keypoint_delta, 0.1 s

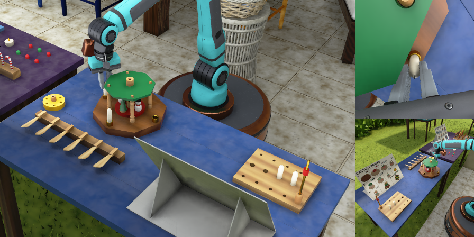R -224 1139 1631, 0 100 -1, -90 -1 -43, 16. Camera 1230, 3 62 78, 100 -5 0

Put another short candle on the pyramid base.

R500501499514501507487500495
